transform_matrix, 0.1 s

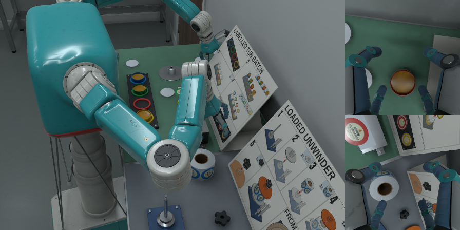R 384 -345 154, 31 -5 -95, 29 -95 14, 93, tips 0 -53 123, 53 0 123, 0 53 123, -53 0 123. L 617 132 59, 38 -2 -93, 63 -73 27, 93, tips 0 53 123, 53 0 123, 0 -53 123, -53 0 123. Base. Camera -4 -1045 883, 26 71 -66, 95 -33 2
right matrix: 0.907 0.288 0.306 0.384 0.318 -0.947 -0.052 -0.345 0.274 0.145 -0.951 0.154; gripper: 0.093; thumb: 0.000 -0.053 0.123; index: 0.053 0.000 0.123; middle: 0.000 0.053 0.123; ring: -0.053 0.000 0.123
left matrix: 0.682 0.626 0.379 0.617 0.681 -0.732 -0.016 0.132 0.267 0.269 -0.925 0.059; gripper: 0.093; thumb: 0.000 0.053 0.123; index: 0.053 0.000 0.123; middle: 0.000 -0.053 0.123; ring: -0.053 0.000 0.123
base: 0.000 0.000 0.000

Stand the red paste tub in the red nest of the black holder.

right matrix: 0.908 0.288 0.305 0.384 0.318 -0.947 -0.052 -0.345 0.274 0.145 -0.951 0.154; index: 0.054 0.000 0.123; ring: -0.054 0.000 0.123
left matrix: 0.681 0.626 0.379 0.615 0.682 -0.732 -0.016 0.132 0.268 0.270 -0.925 0.041; gripper: 0.092
